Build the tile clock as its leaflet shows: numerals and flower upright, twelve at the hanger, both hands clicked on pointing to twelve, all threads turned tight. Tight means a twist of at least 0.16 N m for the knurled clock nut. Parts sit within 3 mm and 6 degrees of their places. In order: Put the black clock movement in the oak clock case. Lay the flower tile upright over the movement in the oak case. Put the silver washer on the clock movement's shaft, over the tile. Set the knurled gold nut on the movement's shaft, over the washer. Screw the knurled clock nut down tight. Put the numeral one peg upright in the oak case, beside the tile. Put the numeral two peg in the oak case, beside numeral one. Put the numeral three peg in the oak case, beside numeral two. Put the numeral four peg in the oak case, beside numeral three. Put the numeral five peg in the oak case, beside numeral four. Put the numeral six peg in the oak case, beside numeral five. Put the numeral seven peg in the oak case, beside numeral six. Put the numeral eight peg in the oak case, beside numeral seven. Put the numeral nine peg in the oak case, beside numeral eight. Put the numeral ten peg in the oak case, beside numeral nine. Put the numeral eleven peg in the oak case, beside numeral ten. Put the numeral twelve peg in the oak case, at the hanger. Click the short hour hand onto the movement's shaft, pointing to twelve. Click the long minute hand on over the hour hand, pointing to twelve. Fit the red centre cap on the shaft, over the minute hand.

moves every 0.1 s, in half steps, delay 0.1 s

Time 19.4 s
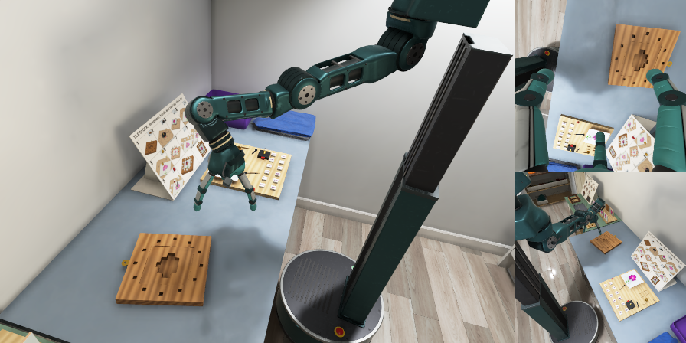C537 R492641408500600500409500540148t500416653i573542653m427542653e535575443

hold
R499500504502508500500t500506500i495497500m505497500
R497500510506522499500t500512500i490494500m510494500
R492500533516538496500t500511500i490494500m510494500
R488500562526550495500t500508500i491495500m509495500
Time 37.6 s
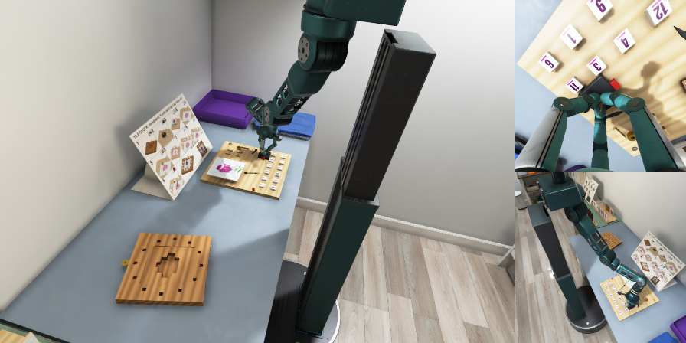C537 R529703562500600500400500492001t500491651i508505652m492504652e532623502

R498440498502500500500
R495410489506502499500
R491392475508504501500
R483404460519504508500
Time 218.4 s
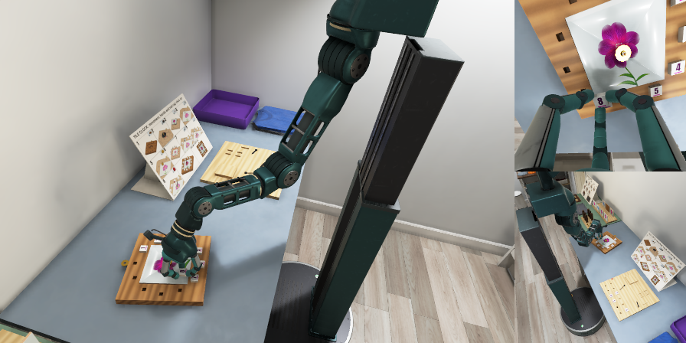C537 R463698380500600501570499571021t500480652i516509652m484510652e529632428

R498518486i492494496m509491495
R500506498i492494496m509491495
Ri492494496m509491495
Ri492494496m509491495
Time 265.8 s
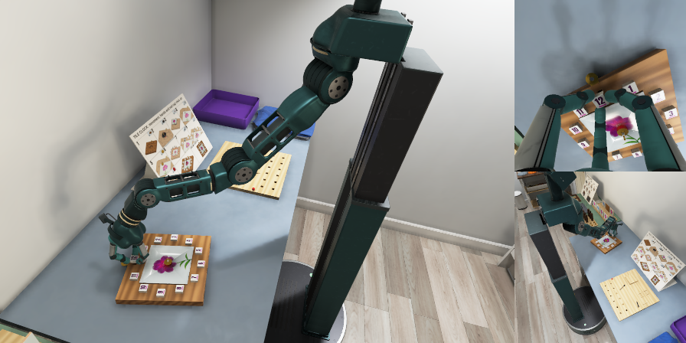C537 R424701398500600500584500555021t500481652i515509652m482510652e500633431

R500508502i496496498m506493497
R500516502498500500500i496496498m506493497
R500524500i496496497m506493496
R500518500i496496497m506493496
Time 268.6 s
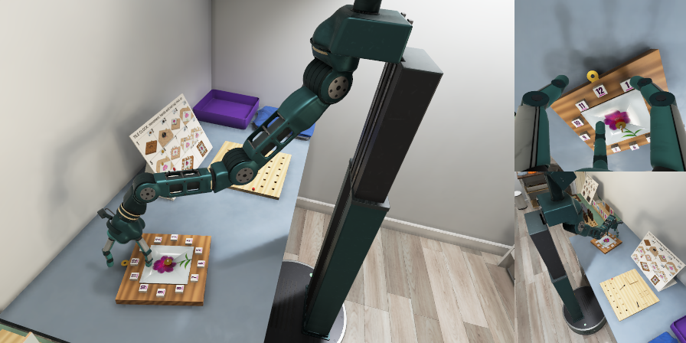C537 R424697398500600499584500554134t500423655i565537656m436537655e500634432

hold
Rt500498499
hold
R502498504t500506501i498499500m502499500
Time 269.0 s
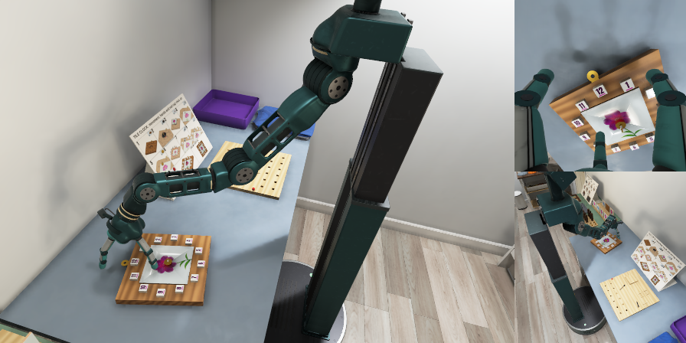C537 R424697398500600499584500554148t500415652i572542653m427542653e500634432

R513492525t500514501i493496500m507496500
R526490551502502500500t500513500i491495500m510494500
R542492581502506500500t500508499i491495499m510495499
R555496606500508498500t500505499i491495499m509495499
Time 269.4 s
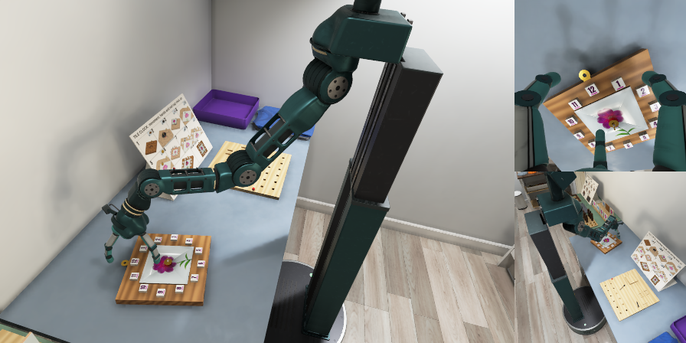C537 R428695405500600500584500554129t500429653i564537653m436537653e508641438

R563500617500508498500t500504500i491495500m510494500
R563502619502508500500t500505500i490494500m511494500
R563502621502510500500t500506500i490494500m511494500
R565502621502510498500t500508500i490494500m511494500
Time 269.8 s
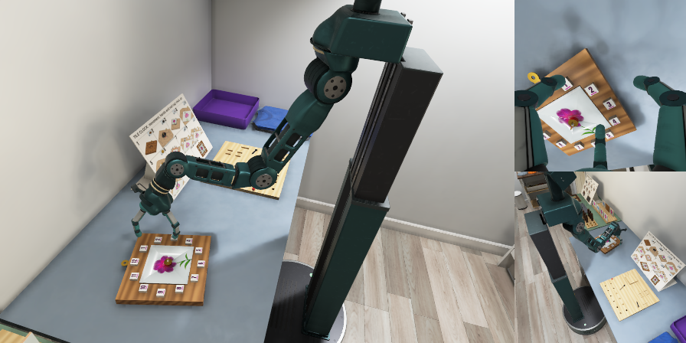C537 R442695431499600500588501548106t500435652i552530653m449530652e524651450

R565500621502508498500t500508500i490494500m511494500
R563500621500508498500t500508500i490494499m511494496
R563502621500508498500t500508500i490494494m510494491
R563502621502508498500t500508500i490494489m510494487
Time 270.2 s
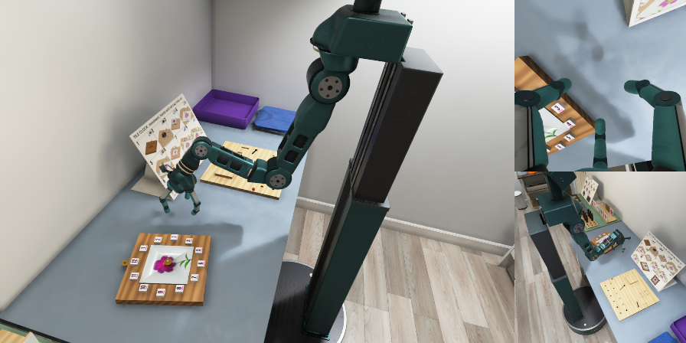C537 R456695457499600500591501542079t500445652i540523652m463521650e537655457

R563502621502508498500t500510499i489494486m510494489
R561500621502510498500t500512493i490494490m510494493
R563500621502510498500t500512490i491495495m509495497
R563500621502508500500t500512487i492495499
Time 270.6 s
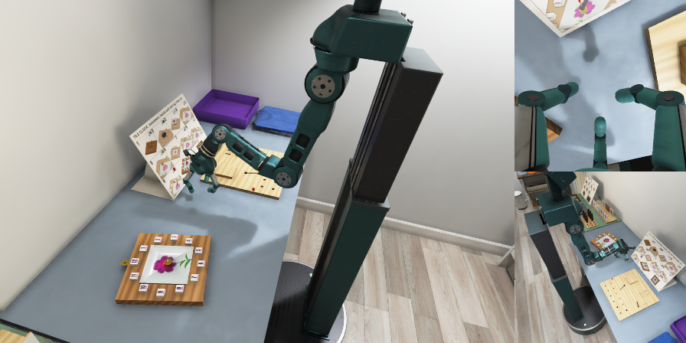C537 R470695483500600500593500536049t500459648i526515637m476514637e543656461

R563502621502508500500t500511490i495497499m505497499
R562502623502508498500t500509495i495497500
R562500623502508498500t500506498
R563500621500510498500t500505500i498499500
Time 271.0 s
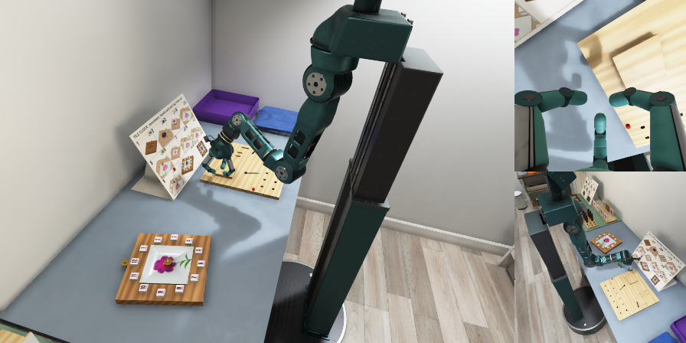C537 R484695510500600500595500530030t500473637i519511637m481511636e543655469

R563500621500510498500t500504500
R563500621502508500500t500502500i498499499
R563500621502508500500t500503498i496498497m503498498
R563500621502508498500t500500499i500500499m500500501
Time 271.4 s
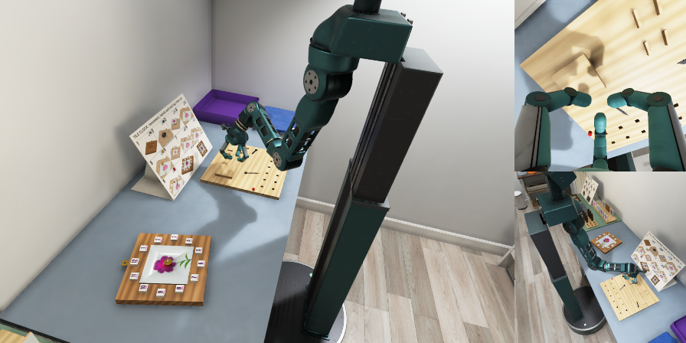C537 R499695536500600500597500524026t500477636i517510636m482510636e543651484

R563500621502508498500t500502499i498499499m502499499
R563502619502510500500t500501501i502501501m499500501
R558512610502508500500t500501500i499500500m502499499
R550524595502506500500t500501501i502501501m499501501
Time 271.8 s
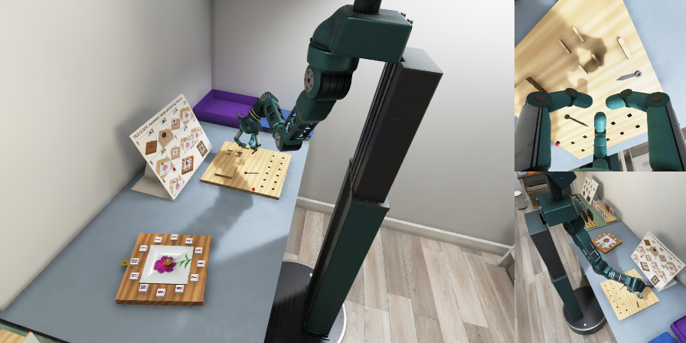C537 R513696562500600500599500517023t500479636i516509635m483510636e545641503

R534532562502504500500
R516534530
R505522507502502498500
R500506500
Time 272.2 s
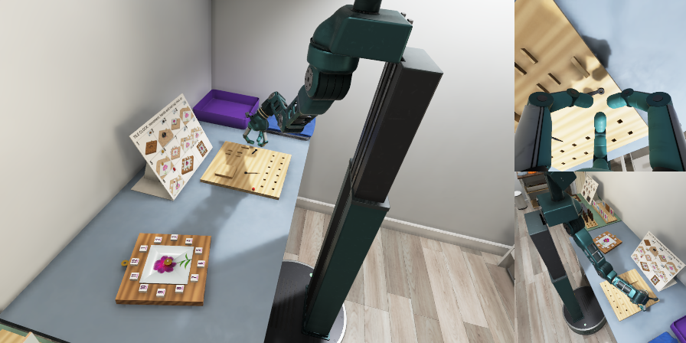C537 R519703574500600500599500515024t500480636i517510636m482510636e546634512

hold
hold
R500522500500500502500
R498542500
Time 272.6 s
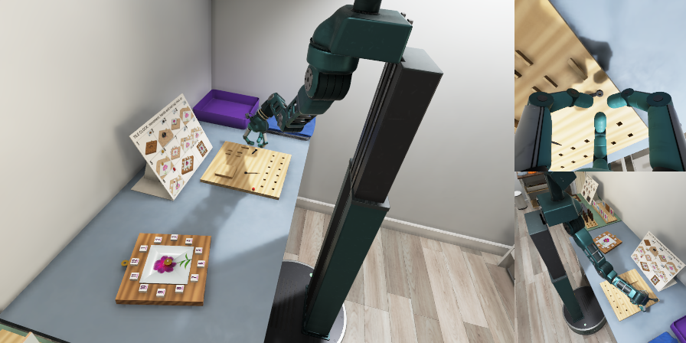C537 R519703574501600500599499514024t500480636i517510636m482510636e546633512

R498544500
R500534498
R502518498
R500504500
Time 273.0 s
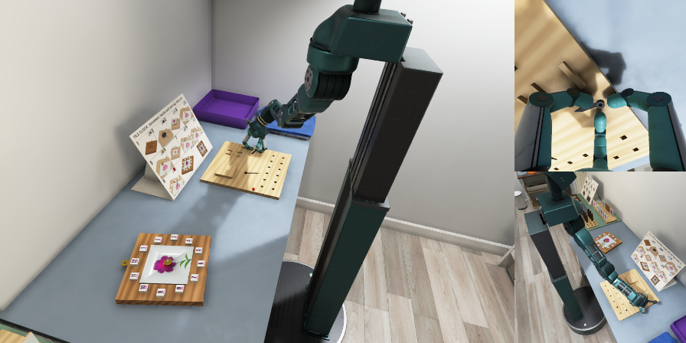C537 R519712574500600500599500514023t500480636i517510636m482510636e546631515

hold
hold
R500500500t500505501i496498501m504498501
R500498500
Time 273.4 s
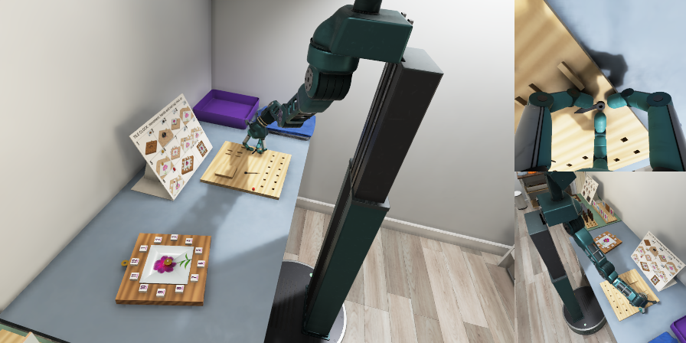C537 R519712574500600500599500514022t500481636i517510636m483510636e546631515

R500498500t500505500i496498500m504498500
Rt500504500i495497500m505497500
Rt500504500i495497500m505497500
Rt500504500i495497500m505497500
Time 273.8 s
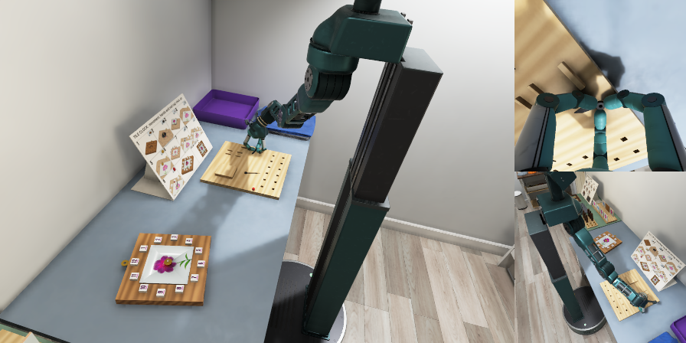C537 R519711574500600500599500514009t500487637i511506637m489507637e546631515

Rt500500499i499499499m501499499
Rt500504496i494496494m506496494
Rt500509493i489493490m512493490
Rt500508494m511494491
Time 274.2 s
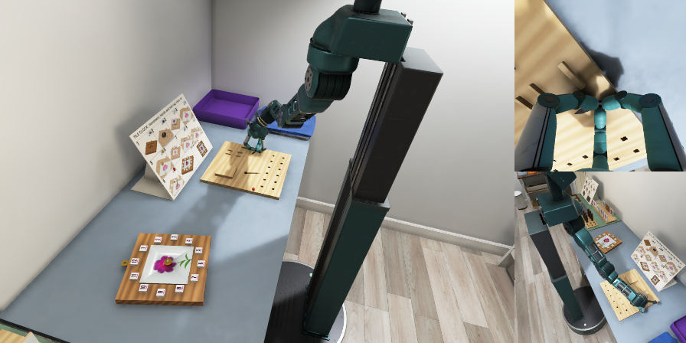C537 R519711574500600500599500514007t500488636i510506636m489506636e546631515

R500496500m512493491
R500470498500498502500t500508494m512493490
R497444494502494502500t500509494i488493491m513492490
R494436481510484503500t500509493i488493490m514492489
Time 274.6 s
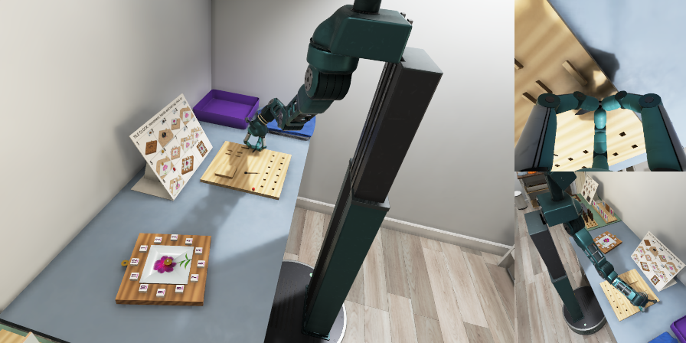C537 R519705573499600501599501516007t500488636i510506636m489506637e547634511

R488438467519474504500
R487440457523470505500t500510492i487492488m515491487
R481452444531458504500
R475470431539446503500
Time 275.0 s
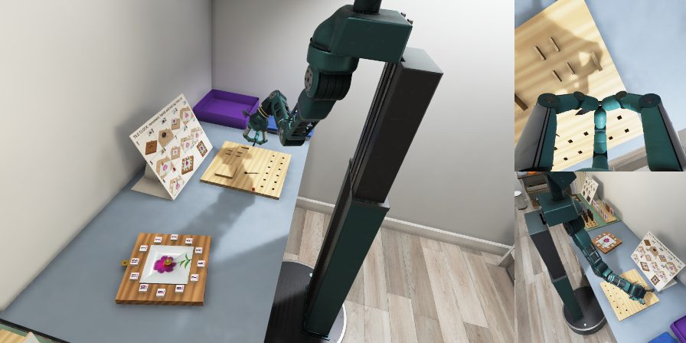C537 R515692565493598519592499539007t500488636i510506636m489506637e548645497

R472486423540438501500
R472496419540436499500
R472502417538436495500
R470502417535436492500
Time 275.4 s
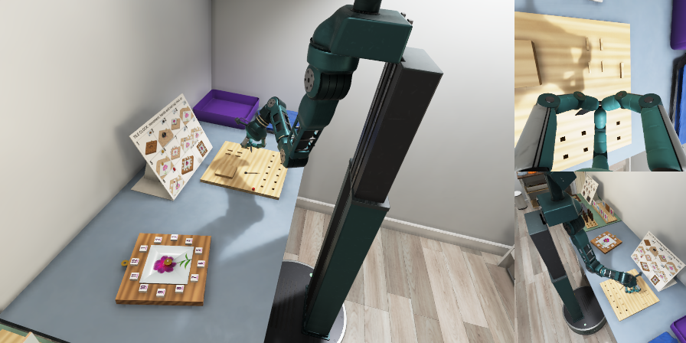C537 R509690548479588542564480574007t500488636i510506636m489506637e549654476

R467502415535436490500
R469502413535436488500
R469502411533436486500
R467502409532436484500
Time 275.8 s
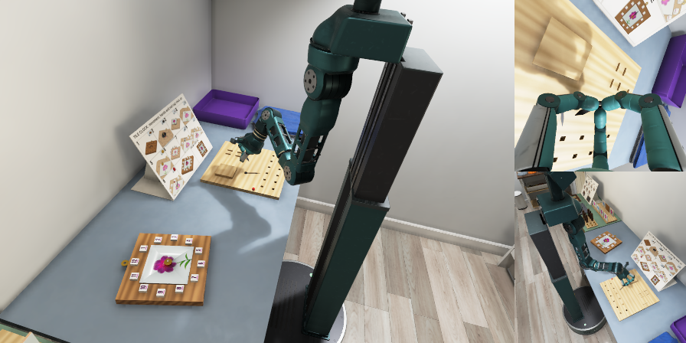C537 R502690529464579550521454586007t500488636i510506636m489506637e553657459

R467500411530436484500
R467500411528434482500
R465502410526434483500
R465502410526434483500
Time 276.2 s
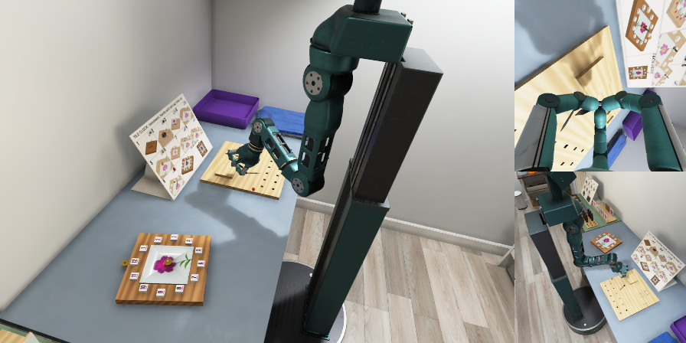C537 R493690509450573546473436572007t500488636i510506636m489506637e560657449

R467500411526434485500
R467500411524432485500
R465500412524432485500
R465500412525432487500
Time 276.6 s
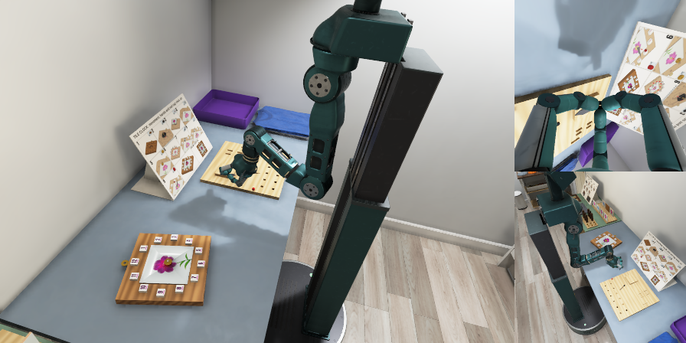C537 R486690489438572532436431534007t500488636i510506636m489506637e566657448

R465500412525432489500t500510493m515490486
R465500412527432491500
R463500410527432491500
R463500410527432491500
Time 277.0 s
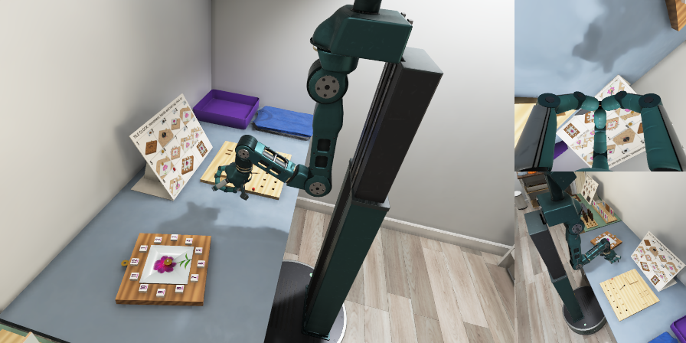C537 R478690469433573513426435483007t500488636i510506636m489506637e566657452

R465500412527432491500
R465500412529434490500
R463498412529434490500
R463498412531434490500
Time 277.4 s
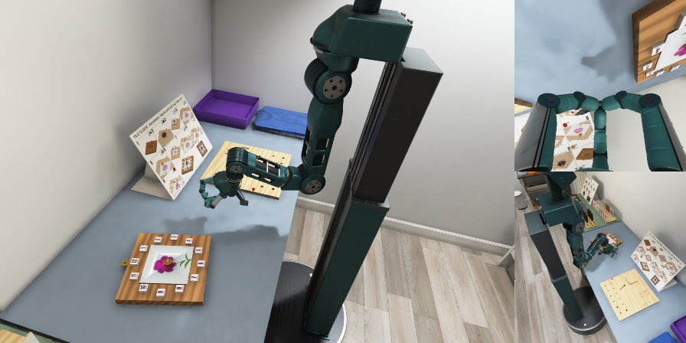C537 R470690449437577496443450435007t500488636i510506636m489506637e557658454

R463498412531434486500
R463500412532436484500
R465498414532436482500
R465498416530436480500
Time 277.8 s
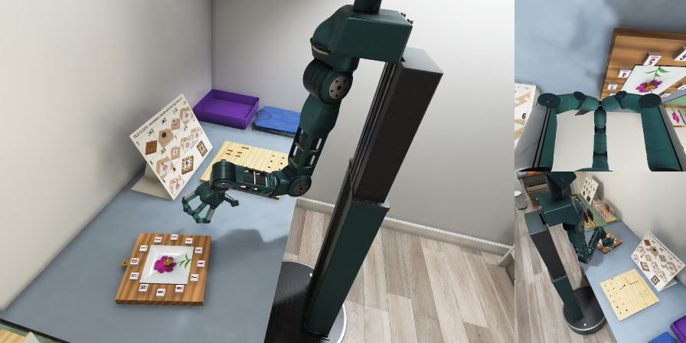C537 R462690429451586488479475406007t500488636i510506636m489506637e543656447

R466498420530436478500
R466500424529436474500
R468502423527438472500
R469508425525440471500
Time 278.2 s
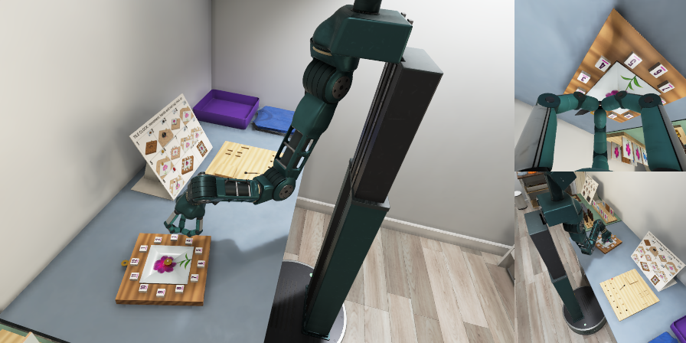C537 R455691412474596490524496403007t500488636i510506636m489506637e528651435

R471520431522444469500
R475530441520450469500
R483536460513464478500i486493489m516490486
R491540477507480489500
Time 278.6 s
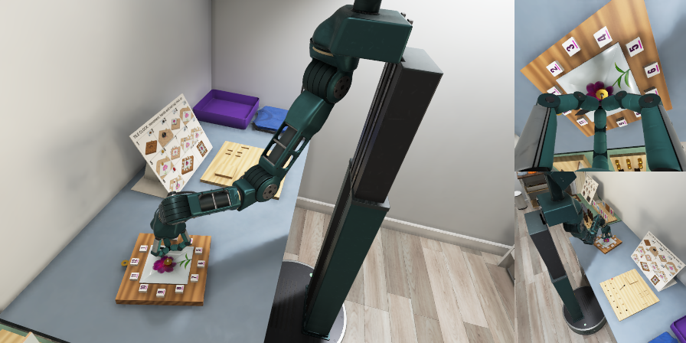C537 R450697399498600500557501418007t500488636i510506636m489506637e515641424

R497528492501492496500
Ri486493489m516490485
R500500502
hold
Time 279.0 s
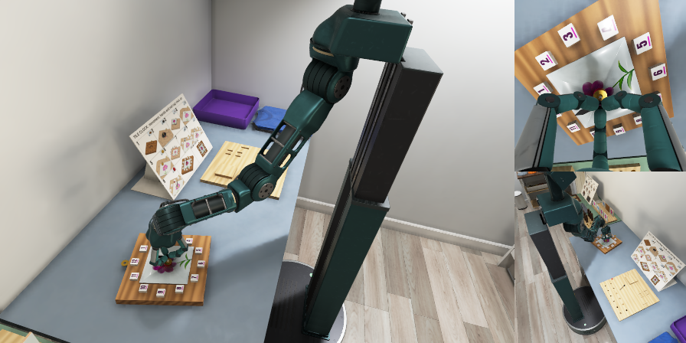C537 R450700399500600501560500420007t500488636i510506636m489506637e514640423

Ri486493489m516490485
R500502500i486493489m516490485
R500506500i486493489m516490485
R500510500i486493489m516490485
R500510500i486493489m516489485
